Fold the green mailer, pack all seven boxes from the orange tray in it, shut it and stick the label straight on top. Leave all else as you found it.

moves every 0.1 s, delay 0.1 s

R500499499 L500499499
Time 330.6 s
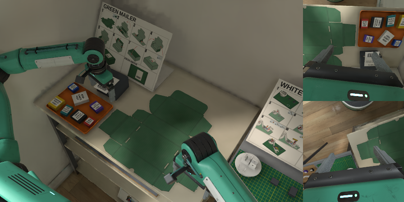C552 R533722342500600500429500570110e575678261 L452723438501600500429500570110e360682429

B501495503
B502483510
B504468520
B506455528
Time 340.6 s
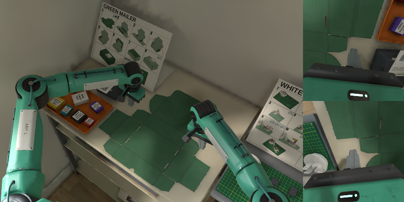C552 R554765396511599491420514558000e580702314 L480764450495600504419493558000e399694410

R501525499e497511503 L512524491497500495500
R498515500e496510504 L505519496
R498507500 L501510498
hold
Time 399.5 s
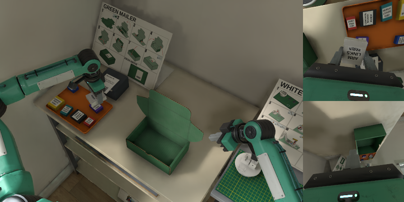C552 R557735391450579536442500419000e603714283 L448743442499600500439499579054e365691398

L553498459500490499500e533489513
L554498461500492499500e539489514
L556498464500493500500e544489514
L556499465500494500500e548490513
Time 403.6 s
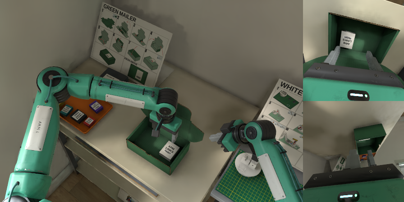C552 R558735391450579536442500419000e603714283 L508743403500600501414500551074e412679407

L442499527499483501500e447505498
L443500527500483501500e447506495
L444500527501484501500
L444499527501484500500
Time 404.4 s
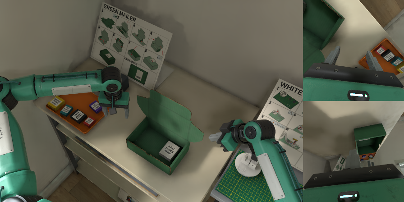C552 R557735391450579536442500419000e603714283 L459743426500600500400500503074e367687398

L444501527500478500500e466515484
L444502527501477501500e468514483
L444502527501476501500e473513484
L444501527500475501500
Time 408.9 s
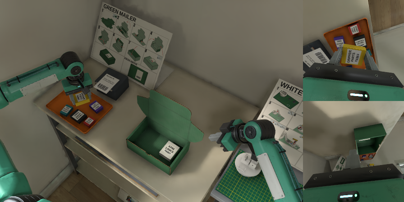C552 R557735391450579536442500419000e603714283 L432744440499600500406499466058e355692392

L558497470500524500500
L557498471499524499500
L558498473499524499500e545487519
L559498474500524499500e550487518
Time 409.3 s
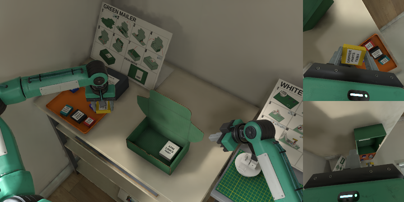C552 R557735391450579536442500419000e603714283 L457743429499600501400499502058e371686400

L559499474500524499500e552488516
L559499475500523499500e554489513
L559499476500523499500
L557503477500522500500
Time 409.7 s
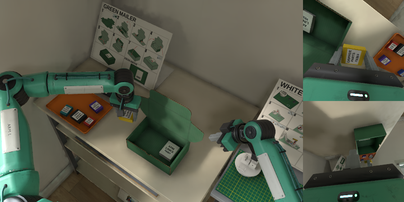C552 R557735391450579536442500419000e603714283 L483743419500600501407499536058e393681406

L546518481500518500500
L533530485500513499500
L516524492500507499500e519509503
hold
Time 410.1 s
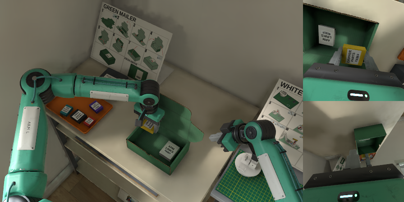C552 R558735391450579536442500419000e603714283 L501752412500600500418499557058e409684409

hold
hold
hold
hold
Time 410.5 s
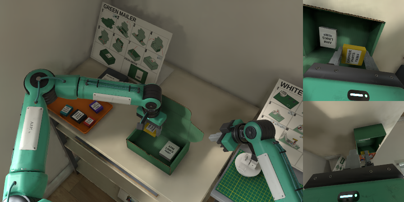C552 R557735391450579536442500419000e603714283 L501752412500600501418500558058e409684409

L499500500
hold
hold
hold
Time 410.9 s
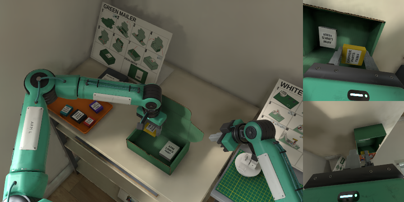C552 R557735391450579536442500419000e603714283 L501753412500600501418500558058e408684409

L499515499
L499531499
L499539499
L500537499e507516503
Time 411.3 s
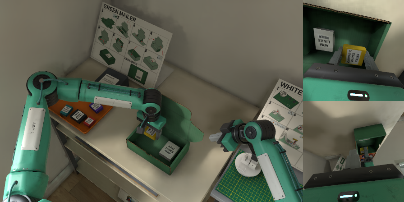C552 R557735391450579536442500419000e603714283 L501763412500600500418500558058e409689410

L499528499
L499517499
L499507499
hold
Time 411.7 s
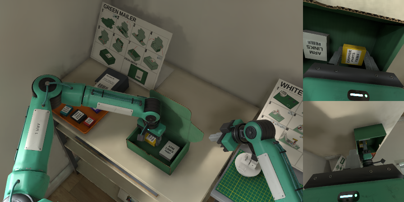C552 R557735391450579536442500419000e603714283 L501772412500600501418499558058e411693410

hold
L499501499500500500512
hold
hold
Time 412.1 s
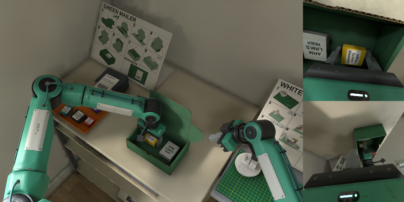C552 R557735391450579536442500419000e603714283 L501772412500600501418500558070e411693410

L500500499
L500495499
L499473499
L498447499e494477496
L494435500e490471494
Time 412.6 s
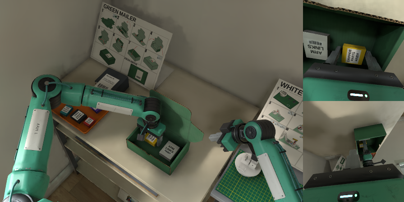C552 R557735392450579536442500419000e603714283 L500765412500600501418500558070e409688410

L487438504e484476494
L470458516500501500500e471488495
L454478527500502500500e458499495
L444493533499503501500e453508494
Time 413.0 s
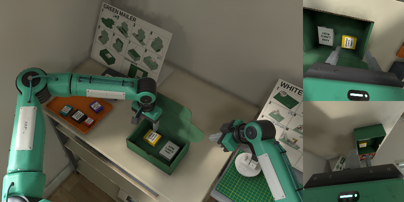C552 R558735391450579536442500419000e603714283 L491743416500600501419500559070e396682407

L443498535499503501500e453510492
L444501534500503501500e457512491
L445501534501503500500e461512490
L445502535500503500500e464512489
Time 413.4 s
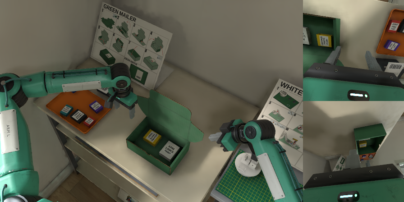C552 R557735391450579536442500419000e603714283 L467743431500600500422500562070e376687402

L446503537500504501500e469511489
L447505538500505501500e475510490
L450509536501506501500
L460524528501505500500
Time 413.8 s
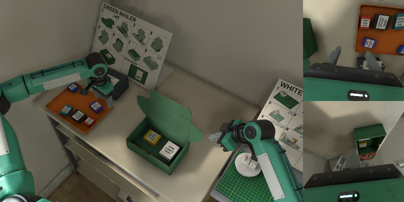C552 R557735391450579536442500419000e603714283 L444745447501600500426500567070e363691397

L473537519
L486528510500501501500
hold
hold
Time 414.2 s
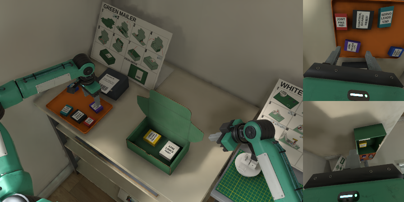C552 R557735392450579536442500419000e603714283 L434757454500600500429500570070e361696396

hold
L500499498
hold
L501509498
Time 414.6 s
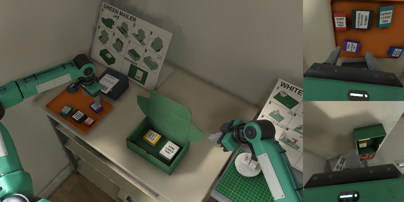C552 R557735391450579536442500419000e603714283 L434757454500600500429500570070e361696396

L501526497
L501535497500501500500e504507503
L500532498e506505504
L500520499
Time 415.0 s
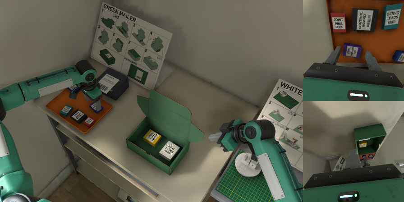C552 R557735391450579536442500419000e603714283 L434768454500600500429500571070e361698397

hold
L500500498
hold
hold
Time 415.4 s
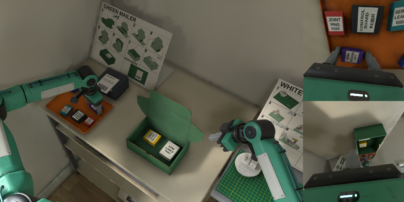C552 R557735391450579536442500419000e603714283 L434772454500600500429500571070e362699397

hold
hold
L501498498
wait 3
L500498499500500500460
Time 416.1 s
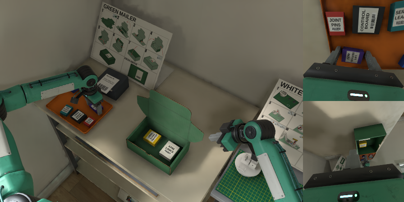C552 R557735391450579536442500419000e603714283 L435772454500600500429500571070e362699397

L500498499500500500460
L500499499501500500460
L500499499501500500490
L500485499500500500490
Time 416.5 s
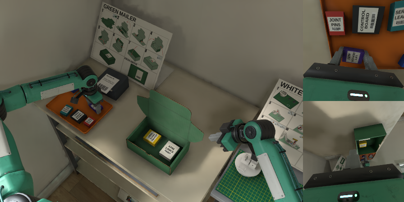C552 R557735391450579536442500419000e603714283 L435771454500600501429499571055e361699397

L501460499500500500490
L505442496500499500500
L511438490e506482501
L523451482500497500500e512482504
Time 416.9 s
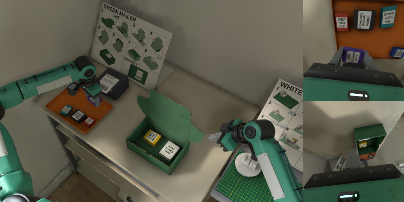C552 R557735391450579536442500419000e603714283 L436751452500600501429500570055e361694396

L538471472500495500500e519485508
L547487464500495500500e525488511
L551493462500495500500e531489513
L552496462500495500500e534490513
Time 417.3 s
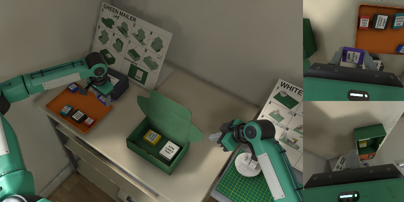C552 R557735391450579536442500419000e603714283 L455743439500600501424499565055e370688400

L553498464500496500500e539489513
L554498466500497499500e543488512
L555498466500497499500
L554499467
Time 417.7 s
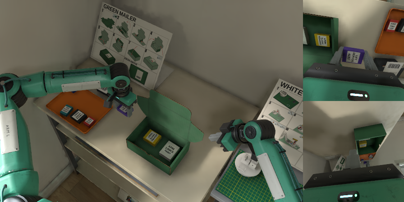C552 R557735391450579536442500419000e603714283 L478743425500600501420499560055e387683405

L554500467500498499500e551494508
L548510470500498499500e548498506
L537526476500498500500e540506505
L522529485e527510504
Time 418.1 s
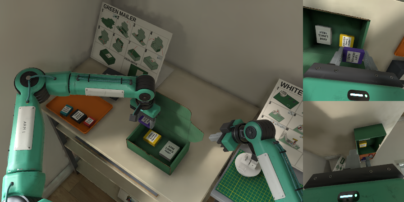C552 R557735391450579536442500419000e603714283 L498748413499600501419499558055e406682408

L509516494
L501503499500500499500
hold
L499498499
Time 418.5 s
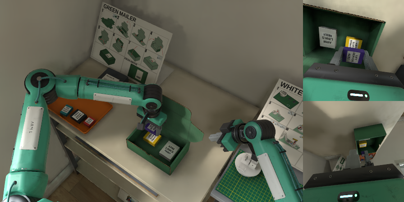C552 R557735391450579536442500419000e603714283 L501753412500600501418499558055e409684409

hold
L500502499
L499521499
L499539499
L499537499e506516503
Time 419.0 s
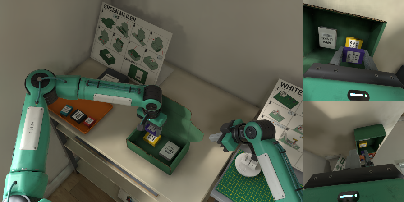C552 R557735391450579536442500419000e603714283 L501758411500600501418499558055e409688410

L499522499
L499507499
L499501499
hold
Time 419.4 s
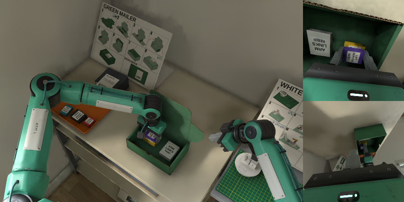C552 R557735391450579536442500419000e603714283 L501767412500600501418500558055e410690410

hold
L499500499500500500510
L499500499500500500508
L500495499
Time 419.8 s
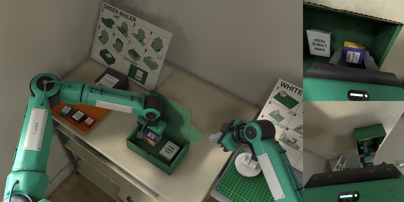C552 R557735391450579536442500419000e603714283 L501767412500600501418500558065e410690410

L499473499
L497449499
L487441502500495500500e484475494
L474449508500490500500e474480494
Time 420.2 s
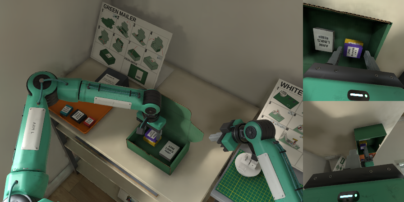C552 R557735391450579536442500419000e603714283 L500753412500600501418500557063e406683408

L458469518500485500500e461491494
L447488525500480500500e453501493
L442499527500478500500e450507491
L442500527500478501500e452511490
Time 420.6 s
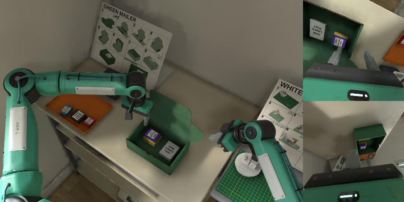C552 R557735391450579536442500419000e603714283 L481742420500600501406500535063e386682405

L442500528500478501500e455511488
L444500530500478501500e459511487
L447501535500477501500e469511489
L451502539501477501500e475509490
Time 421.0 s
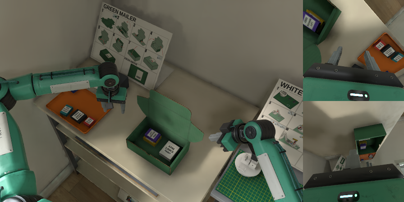C552 R557735391450579536442500419000e603714283 L457743432500600500400500503063e368687399

L454502542501478500500
L455501544501478500500
L456501545500478501500
L457501545500478501500e499503500
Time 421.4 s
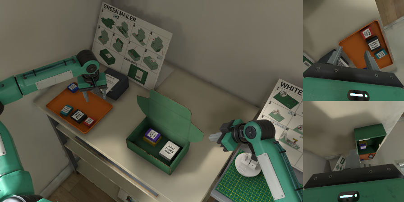C552 R557735391450579536442500419000e603714283 L436744451500600500405500470063e361691396

L457502545501478501500e502500501
L456501545501478501500e506499503
L456502545501479501500e511502507
L459505543501480501500e515503509
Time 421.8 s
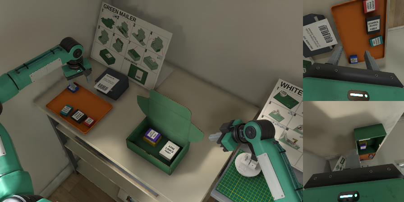C552 R557735391450579536442500419000e603714283 L417745470500600499419499441063e362692396

L467521534501483500500e515507510
L478534523501488500500e513510508
L489526511
L498509503501499501500
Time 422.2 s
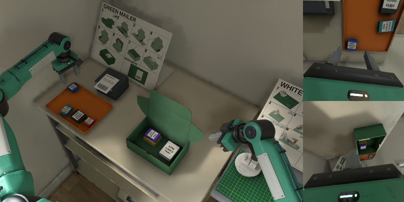C552 R557735391450579536442500419000e603714283 L404756484500600499434499425063e366695399

hold
hold
L501499499501500500500
L500499499
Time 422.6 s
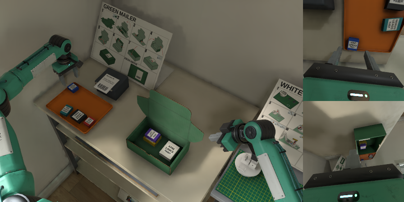C552 R557735391450579536442500419000e603714283 L404756484499600500434499425063e366695399

L500508498500500500487
L501525498
L501533499
L500525499
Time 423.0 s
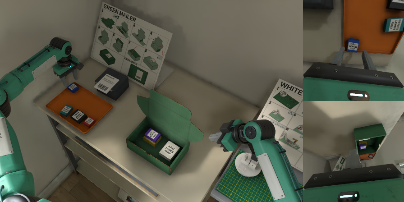C552 R557735391450579536442500419000e603714283 L404764484499600500434499425050e366698400

L498512497
L496503494
L496502493
L497505495
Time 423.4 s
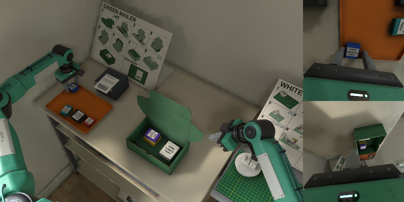C552 R557735391450579536442500419000e603714283 L403769483499600500434499425050e364699399

L499506498
hold
hold
hold
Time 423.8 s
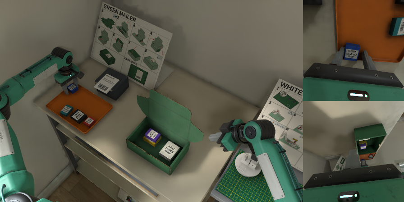C552 R557735391450579536442500419000e603714283 L403772483499600500434499424050e364700399

hold
L500499499500500500460
L500499499500500500460
L500498498500500500460
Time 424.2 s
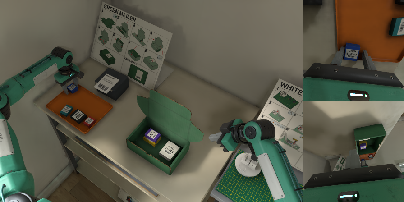C552 R557735391450579536442500419000e603714283 L403772483499600500434499425038e365700399

L500498498501500500490
L500484499501500500490e502494501
L501459499500500500490e502484499
L505441495500502500500
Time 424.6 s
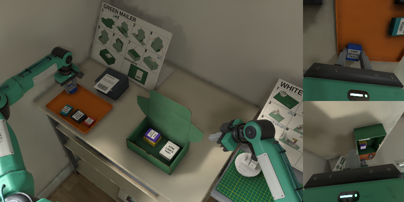C552 R557735392450579536442500419000e603714283 L403767483499600500434500424035e364697398

L512439488500505500500
L522453477500511500500
L534473465499517500500
L542489457499520500500e496495497
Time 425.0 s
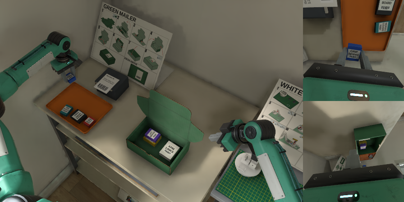C552 R557735391450579536442500419000e603714283 L410745476500600501426500433035e360692395

L546496454499522500500e500494499
L547497453499522500500
L546498452499522500500
L546499452499523500500
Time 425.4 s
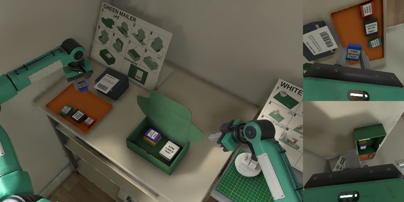C552 R557735391450579536442500419000e603714283 L429743457499600501409499459035e360691395

L547499453499523499500e514494507
L547498453499522499500e518490508
L547498453499522500500
L549498454500523500500
